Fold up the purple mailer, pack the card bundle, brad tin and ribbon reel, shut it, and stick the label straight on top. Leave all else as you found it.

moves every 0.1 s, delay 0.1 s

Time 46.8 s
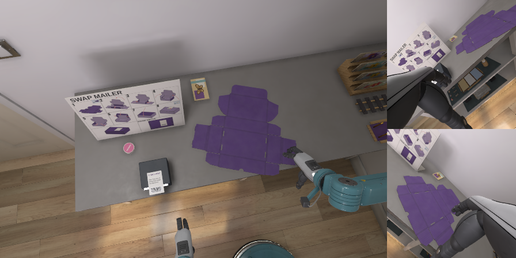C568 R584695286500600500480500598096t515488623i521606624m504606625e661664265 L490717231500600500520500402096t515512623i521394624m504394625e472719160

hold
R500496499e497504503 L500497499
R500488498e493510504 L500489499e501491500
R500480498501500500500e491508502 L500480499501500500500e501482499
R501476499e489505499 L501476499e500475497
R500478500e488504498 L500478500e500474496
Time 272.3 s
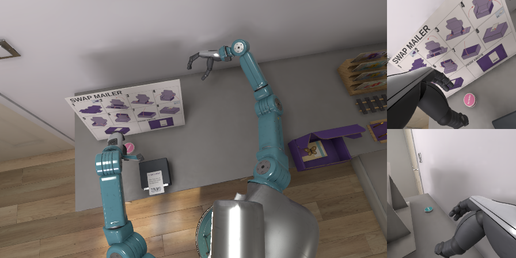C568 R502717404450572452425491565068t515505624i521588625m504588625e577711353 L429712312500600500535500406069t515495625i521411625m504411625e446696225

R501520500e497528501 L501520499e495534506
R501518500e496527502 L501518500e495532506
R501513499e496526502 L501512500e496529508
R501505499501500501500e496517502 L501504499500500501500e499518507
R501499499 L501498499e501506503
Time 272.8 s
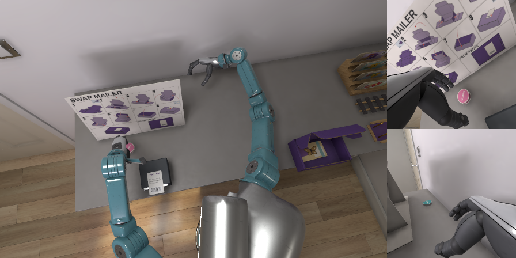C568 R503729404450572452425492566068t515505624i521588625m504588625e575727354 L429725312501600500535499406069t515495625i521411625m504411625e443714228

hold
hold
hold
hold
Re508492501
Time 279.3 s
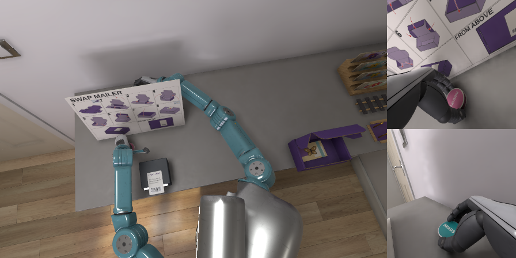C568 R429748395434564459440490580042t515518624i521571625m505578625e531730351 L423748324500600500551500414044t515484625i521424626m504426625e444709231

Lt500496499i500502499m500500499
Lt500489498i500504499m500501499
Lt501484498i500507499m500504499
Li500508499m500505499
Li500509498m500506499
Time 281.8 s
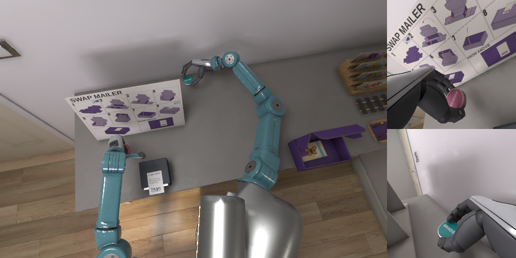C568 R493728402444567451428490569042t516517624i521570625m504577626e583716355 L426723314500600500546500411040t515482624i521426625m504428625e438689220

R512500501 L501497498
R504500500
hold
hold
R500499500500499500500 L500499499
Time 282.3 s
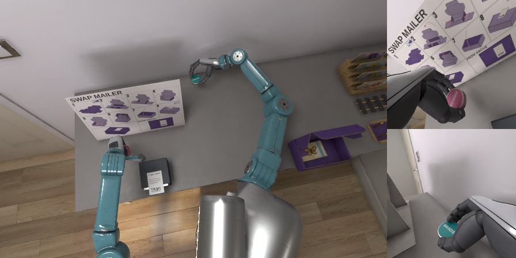C568 R502727403446568450427490567042t516517624i521570625m504577626e587712354 L427720312500600500543500410040t515482624i521426625m504428625e437688219

R501494500e496506500 L501493499e502504502
R501485499500500501500e493507499 L502484500500500501500e506505505
R501477499e491502498 L502477500e511502508
R501473499e488496499 L501473499e513498508
R500479500e489493499 L500480499e512495506
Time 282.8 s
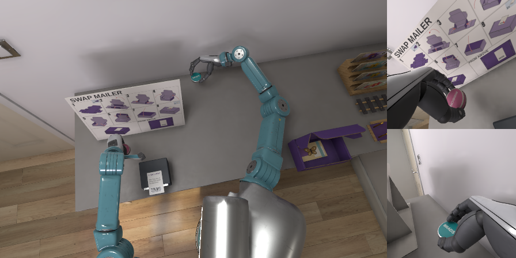C568 R503721403445567450426489567042t516517624i521570625m504577626e584714354 L428713312499600500543501410040t515482624i521426625m504428625e439689221

R499483500e491491498 L499484500e512493505
R500484500e491489498 L499484501e513491506
R500484500e489489498 L499484501e514492507
R498490501500500499500e489490497 L499490501e514495506
Re491496497 L499499501e510501505
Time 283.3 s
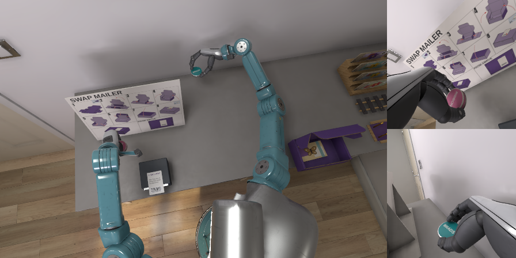C568 R503710403445567450426490567042t516517624i521570625m504577626e579709353 L427703312500600500543500410040t515482624i521426625m504428625e447685224

R499501500 L499502500500499500500e504504502
hold
L499498500500500500500
L500497500
B499502500
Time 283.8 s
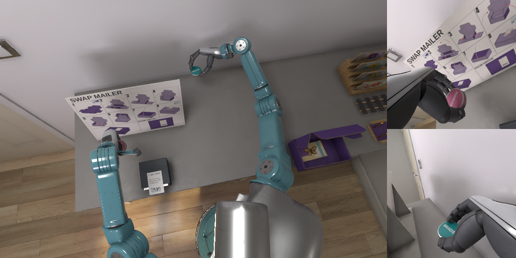C568 R502710403446568450426490567042t516517624i521570625m504577626e576708353 L427703312500600500544500410040t515482624i521426625m504428625e449685226

B495507500
B488516499
B481527498
B475536498
B470543498
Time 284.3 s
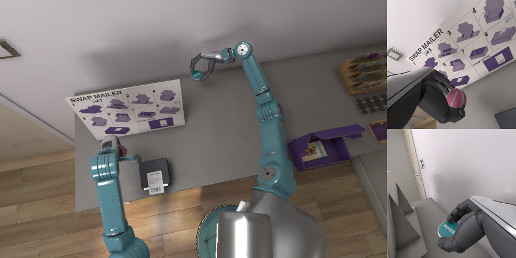C568 R504710395446568450426490567042t516517624i521570625m504577626e578708344 L428703305500600500543500410040t515482624i521426625m504428625e450685218

L500500499 B467548497
B465550497
B464551497
B465550497
B468546497
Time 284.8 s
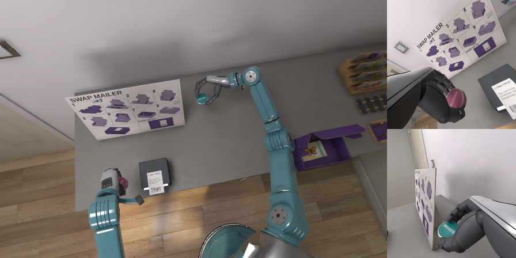C568 R508710363445568451427490568042t516517624i521570625m504577626e582708312 L432703274500600500542500409040t515482624i521426625m504428625e453685187

B472540498
B477533498
B483525498
B489515499
hold
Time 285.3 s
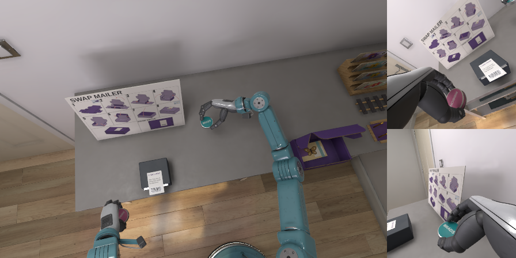C568 R512710338445568452428490568042t516517624i521570625m504577626e586708286 L435703249500600500542500409040t515482624i521426625m504428625e456685162

Li499508499m501506498
hold
hold
hold
hold
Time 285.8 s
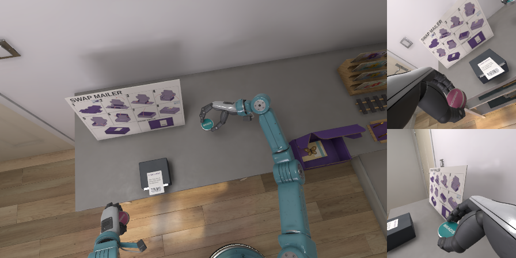C568 R513710337445568451428490568042t516517624i521570625m504577626e586708285 L436703248500600500542500409040t516483624i521426625m504428625e456685161

R499500499 L500500500
R497500491501499500500 L500500497
R494500480502497499500 L500501492e492501491
R489499465502495499500 L499503487e487503485
R484499451503493499500 L499504482500499500500e486507482
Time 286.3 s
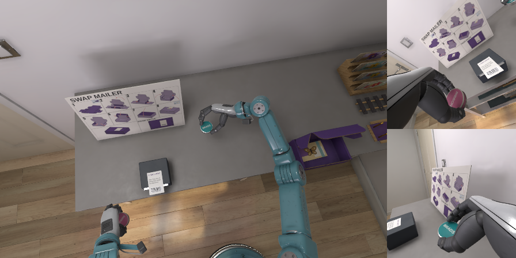C568 R511710333446569451426490567042t516517624i521570625m504577626e588709284 L436703246500600500542500409040t516483624i521426625m504428625e454685159

R482500442504492499500 L500506476
R481499438504491498500 L500505471
R480500437504491498500 L499507467500499499500
R479500438504491499500 L498507465
R480500437504490499500 L498508465499499500500
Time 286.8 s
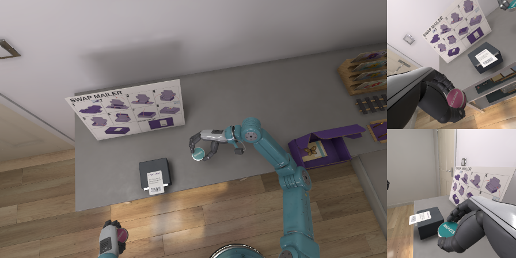C568 R502710303456574450417488555042t516517624i521570625m504577626e594716280 L435706233500600500543500410040t516483624i521426625m504428625e446692147

R480499437505490498500 L499507465499499500500
R480499438505491498500 L499507465
R480499438504491498500 L499508464500499499500
R480499437504491499500e472503505 L499508464
R479499437504491499500e462507503 L499507464499499500500e494508467
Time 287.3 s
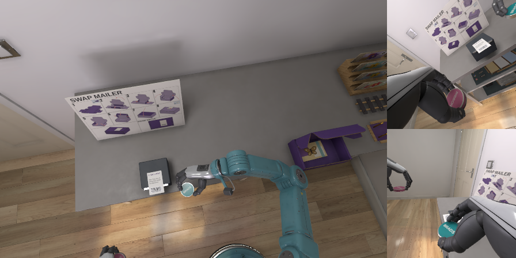C568 R492710272466580450410487541042t516517624i521570625m504577626e589716281 L434709216500600500544500410040t516483624i521426625m504428625e440700130

R479499438504491499500e453507501 L499507465499499500500e496506466
R480499438504491498500 L499507465
R480500437504491498500 L498507465500499499500
R479500437505491499500 L498508465
R479499437505491499500 L499507466500499500500
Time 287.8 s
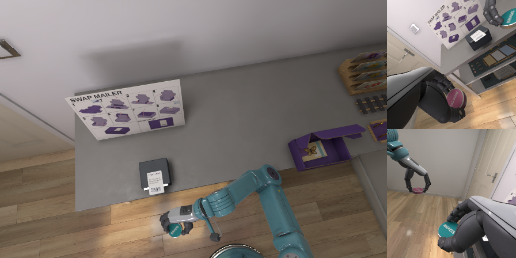C568 R480710235478585452403488522042t516517624i521570625m504577626e563719281 L433714194500600500546500411040t516483624i521426625m504428625e438705112

R480499438504492498500 L499506469
R482499440504492498500 L499505474499499500500
R483500445504492499500 L499504480
R487500459503494500500 L500503486
R492500473502496500500t499512498i500493498m500492497 L500502491
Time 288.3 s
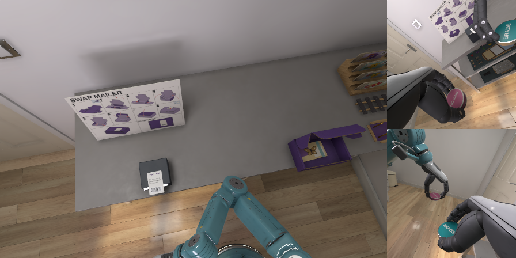C568 R470710205487589456401490507042t516517624i521570625m504577626e531717269 L433717180499600500548500412040t516483624i521426625m504428625e440708096

R496500487 L500501496
hold
Rt499512499i500499500m501490498 L500500500
hold
hold
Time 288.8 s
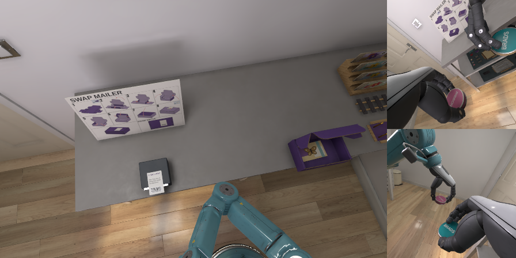C568 R467711195490590458401490502038t515518624i521564623m504578625e525716265 L432718177500600500548500412040t516483624i521426625m504428625e441708094

hold
hold
R500499501 L500500501
hold
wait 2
B499497497
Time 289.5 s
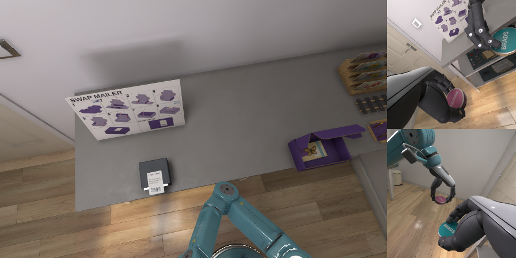C568 R467710196490590458401490502038t515518625i521564624m504579625e525716265 L433718177500600500548500412040t516483624i521426625m504428625e441708094

B495491486
B489482472
B482474458
B477467446
Ri500501500m500488497 B473461438
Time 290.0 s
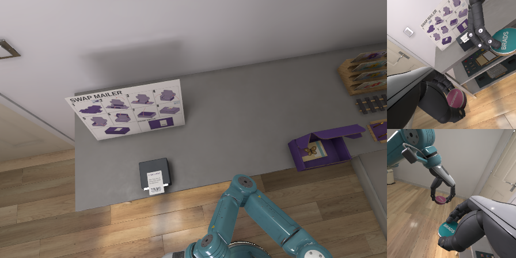C568 R482710210486590459401490512038t515518625i521564624m504579626e542716271 L446718195500600500539500408040t516483624i521426625m504428625e445708108

B471458432
B470457430
Rt499511498i500499500m500489497 B470458431
B472461435
B476465443
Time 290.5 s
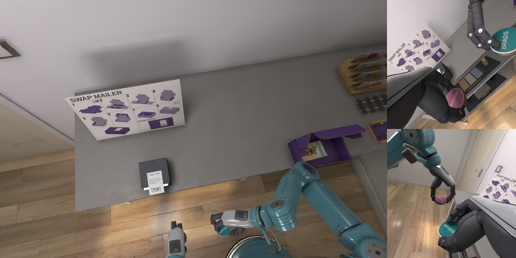C568 R528710240475590464408489537038t515518625i521564624m504578625e601716283 L489718235500600500513500401040t516483624i521426625m504428625e465708150

B480471453
B486479465
B492488479
R498501500500500499500 B498494492
B502491494
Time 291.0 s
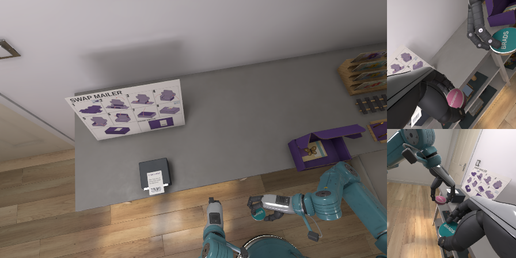C568 R555710251470590468414489550038t515518624i521564624m503578625e639716283 L516717250499600500499500400040t516483624i521426625m504428625e482708174

R499500500 B505479487
B507465478
L503499502500500500500 B509453470
B510445465
B510441462
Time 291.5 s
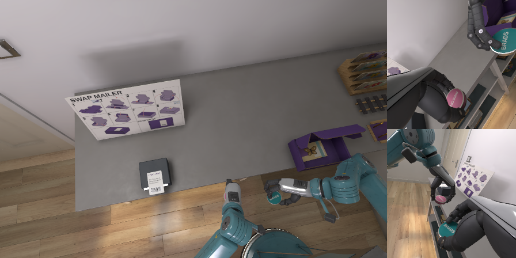C568 R575710267469590471418490556038t515518624i521564624m503578625e657716291 L536718270500600500492500400040t516483624i521426625m504428625e494708192

B510441461
B510444463
B509450467
B507459473
R499500499500500500500 B505471481
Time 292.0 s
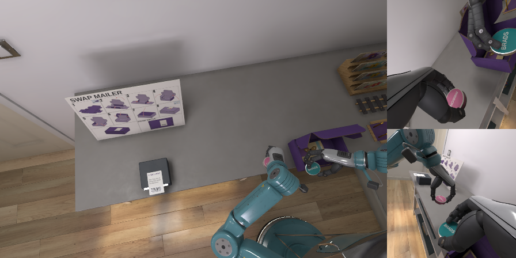C568 R615710292465590475427490567038t515518624i521564624m503578625e701716304 L577718300500600500478500402040t516483624i521426625m504428625e525708230

B503484490
Rt498511498m501489498
hold
hold
hold
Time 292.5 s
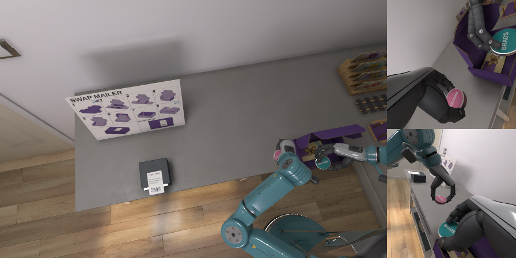C568 R622711295464590476428490569038t514518624i521564624m504578626e713716306 L584718305500600500475500403040t516483624i521426625m504428625e534708238

hold
hold
R503503504499503501500
R506507509497506503500
R510513515496509506500
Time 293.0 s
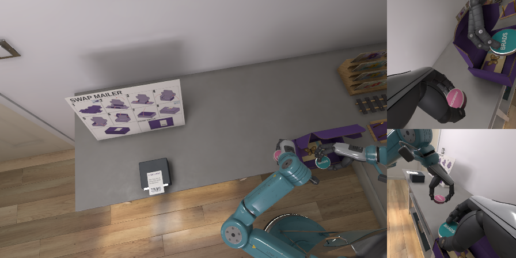C568 R623711297462590476431490571038t514518624i521564624m504578626e713717306 L584718305500600500475500403040t516483624i521426625m504428625e534708238

R513517519495512507500
R515520521494513508500
R514522522493513508500
R513528523494513509500
R511534522495512509500
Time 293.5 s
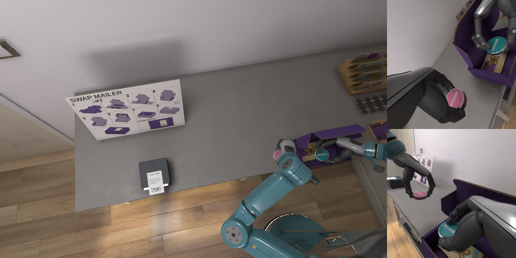C568 R630721307445580477450490586038t514518624i521564624m504578626e726728298 L585718305500600500475500403040t516483624i521426625m504428625e534708238

R508539517496509507500
R504540512498505504500t500510498m501489497
R501534506
R501526502500501500500
R500517500500501500500
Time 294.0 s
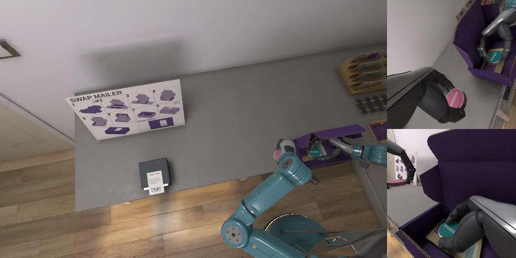C568 R632739314436574480460490591038t514518624i521564624m504578625e737739285 L585718305500600500475500403040t516483624i521426625m504428625e534708238

R500509500
R500504500t500512498
hold
R500501500
hold
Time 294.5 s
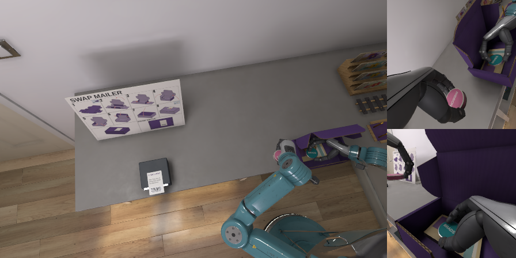C568 R632744314435574481461490592038t515518624i521564624m504578625e738741282 L585718305500600500475500403040t516483624i521426625m504428625e534708238

Rt500509499m500492498
Rt500503500m500497500
Rt500499500i500501500m500501500
Rt500499500i500502500m500501500
Rt500498500i500503501m500502500
Rt500498500i500503501m500502500
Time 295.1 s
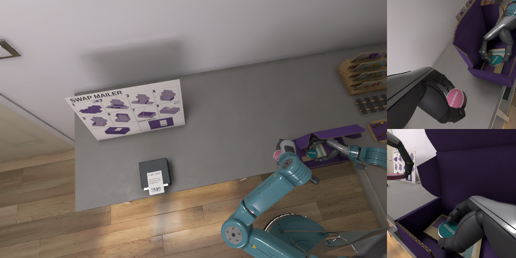C568 R632744314436574481461490592041t515516624i521564623m504580626e738741282 L585718305500600500475500403040t516483624i521426625m504428625e534708238

Rt500495500i500509501m500505500
Rt500492500i500521501m500509499
Ri499524500m500507499
Ri499513500m500503500
Ri500502500
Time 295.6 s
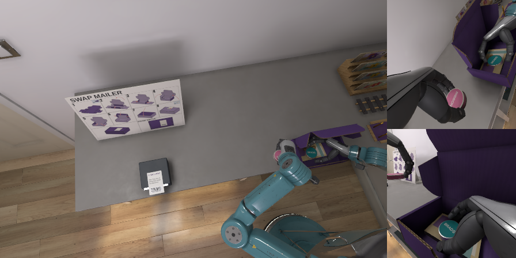C568 R632744314436574481461490592062t515509624i521584625m504588625e738741282 L585718305500600500475500403040t516483624i521426625m504428625e534708238

hold
Rm500499500
Ri500499500m500498500
Rm500498500
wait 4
R499500499
hold
hold
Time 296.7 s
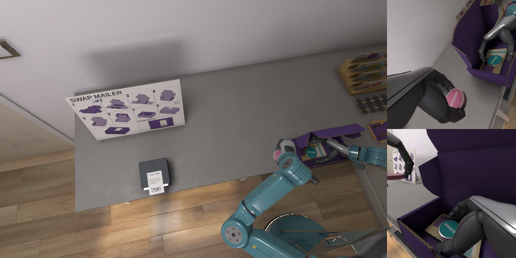C568 R632744314436574481461490592064t515507624i521586625m504586626e738741282 L585718305500600500475500403040t516483624i521426625m504428625e534708238

hold
R500493500 L503500497500501500500
R501485500 L506501494500503500500
R505473499500499500500 L510501489500505500500
R509464496500496500500 L515502485500507500500
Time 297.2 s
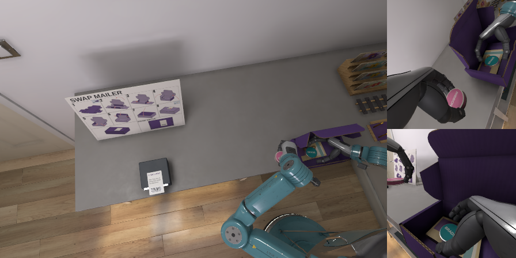C568 R632739314436574481461490591064t515507624i521586625m504586626e737740284 L586718303500600500473500404040t516483624i521426625m504428625e534708238

R518460491500490498500e515472519 L521502483500508500500
R528463487501484496500 L527503484500508500500
R539472486502478493500 L532503488499506500500
R546481487503474490500 L534503492499504500500
R551487491503474489500 L536502498500501499500
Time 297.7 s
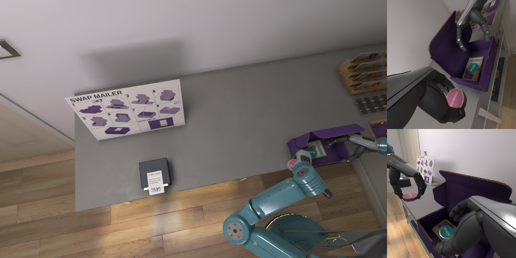C568 R645723308446578469441491580064t515507624i521586625m504586626e747726291 L598719296500600500461500408040t516483624i521426625m504428625e536710241

R554489496501477491500 L538502503500499499500
R558492504498486496500 L539503507500498500500
R560494512494496501500 L538503510500497500500
R554496519492506506500 L537504511500496500500
R544497524490513509500e533484464 L536505513500495500500
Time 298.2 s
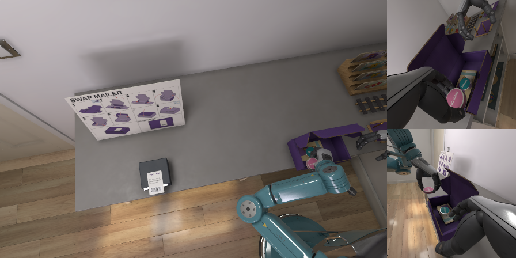C568 R675717307466582455419499559064t515507624i521586625m504586626e767712283 L618721297500600500463500407040t516483624i521426625m504428625e550711255

R531499527489519513500e525489467 L535506516500494500500
R519499528489523516500e518495471 L535506518501494500500
R511500528489525517500e511504475 L534506518501494500500e527488519
R508500527489526517500e506512478 L532505517500495500500e521479517
R507501525489526517500 L526504514500495499500e517478514
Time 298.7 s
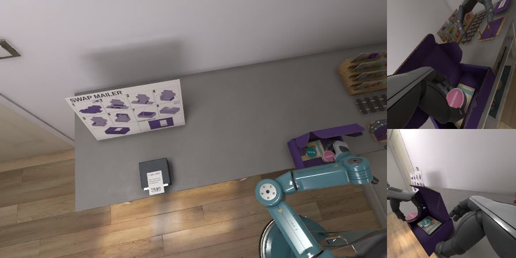C568 R689715323427557462450495586064t515507624i521586625m504586626e779707266 L639724306499600500474500403040t516483624i521426625m504428625e567708268

R507501523490524516500 L521504511500496499500e514482510
R505500518493518512500 L515503508e510486507
R502500512495512507500 L510501505501499500500e506490504
R500500505498506504500 L505501503501499500500e503495502
R500500501 L501500501
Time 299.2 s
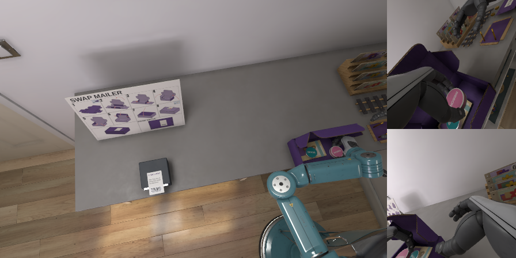C568 R691714333408535483482500598064t515507624i521586625m504586626e780713258 L648726311500600500479500402040t516483624i521426625m504428625e574699273

R500500500500500500500
hold
hold
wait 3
L499500499
hold
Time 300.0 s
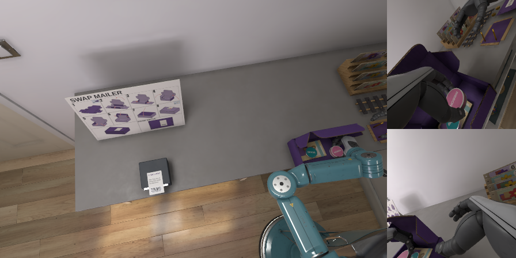C568 R691714333407534484483500599064t515507624i521586625m504586626e780713258 L648726311500600500479500402040t516483624i521426625m504428625e574699273

hold
hold
R497501501t500506500i500494500m500494500 L500506507500499500500
R494501502t500511500i500488500m500489500 L499514514500498500500
R489500505t500512500i500488500m500488500 L499526517
R485500507t501501500i500499500m500499499 L499534516500498500500
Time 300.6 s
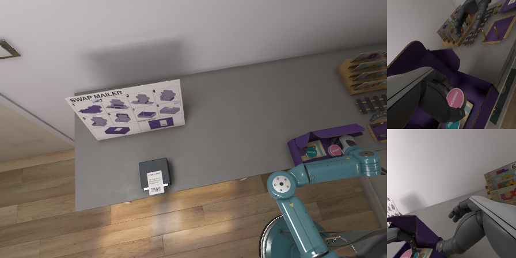C568 R690714334407534484483500598053t515512624i521580625m504581626e779713259 L648728314500600500480500402040t516483624i521426625m504428625e574700273

R483499507t501505499i500497500m500498499 L499534509
R484499507t500502500i500497500m500497500 L500528503
R487500505500501500500t500504500 L500518500i500507499m500506498
R491500503i500499500m500499500 L500510500
R496500501t500507499i500496499m500498499 L500504500
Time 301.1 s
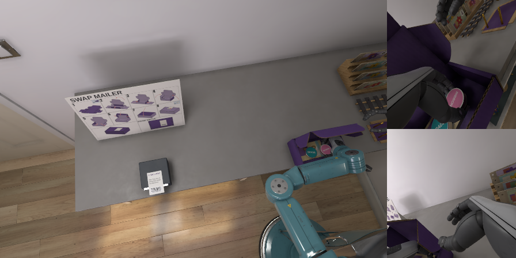C568 R682714337407534484483500599039t515520624i521573625m504574625e777710267 L647744318500600500482500402040t516483624i521426625m504428625e574708271

Rt500501500i500499500m500499500
Rt500504500i500497500m500497500
Rt500498501i500502501m500500501
hold
Rm500501500 L497500499
Rt500499500 L494500499
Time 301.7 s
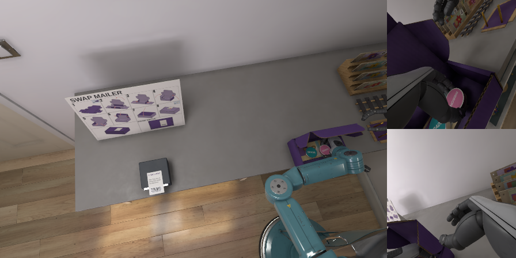C568 R681714337407534484483500599034t515522625i521572626m504572626e777710267 L647745318500600500482500402040t516483624i521426625m504428625e574709270

L495500500
hold
hold
Lt501490498i500505499m500505498
Lt500497500i500502500m500502500
Lt500501500i500499500m500499500
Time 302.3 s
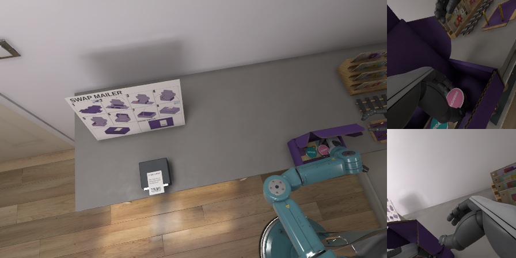C568 R681714337407534484483500599036t515522625i521572626m504572625e777710267 L646745318500600500482500402040t516483624i521426625m504428625e573709270

Lt500501500m500498500
Lt500501500i500498500m500498500
Lt500502500i500497500m500498500
Lt500505500i500494500m500493500
Lt500508500i500491500m500490500
